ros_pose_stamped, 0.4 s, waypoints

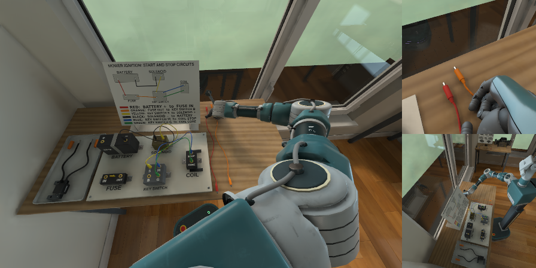R 568 -342 3, 41 37 -83, 30 -92 -26, 9, tips 17 30 106, 18 63 107, 6 44 74, -10 40 66, -22 39 60. Base. Head -29 57. Camera 111 -37 646, 47 -26 -84, -48 -88 0
pose: {position: {x: 0.5684, y: -0.3424, z: 0.0025}, orientation: {x: -0.950, y: -0.117, z: -0.238, w: 0.165}}
gripper: {position: 0.0088}
thumb: {thumb_x: 0.0169, thumb_y: 0.0295, thumb_z: 0.1060}
index: {index_x: 0.0179, index_y: 0.0630, index_z: 0.1068}
middle: {middle_x: 0.0064, middle_y: 0.0436, middle_z: 0.0742}
ring: {ring_x: -0.0097, ring_y: 0.0398, ring_z: 0.0659}
little: {little_x: -0.0215, little_y: 0.0388, little_z: 0.0596}
base: {forward: 0.0000, left: 0.0000, turn_left: 0.000}
head: {pan: -0.499, tilt: 1.001}

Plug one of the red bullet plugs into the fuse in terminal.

pose: {position: {x: 0.5621, y: -0.3697, z: 0.0038}, orientation: {x: -0.949, y: -0.117, z: -0.236, w: 0.171}}
gripper: {position: 0.0104}
thumb: {thumb_x: 0.0170, thumb_y: 0.0294, thumb_z: 0.1060}
index: {index_x: 0.0169, index_y: 0.0660, index_z: 0.1088}
middle: {middle_x: 0.0064, middle_y: 0.0437, middle_z: 0.0744}
ring: {ring_x: -0.0098, ring_y: 0.0400, ring_z: 0.0663}
little: {little_x: -0.0215, little_y: 0.0386, little_z: 0.0598}
base: {forward: 0.0001, left: 0.0001, turn_left: 0.001}
head: {pan: -0.498, tilt: 1.000}
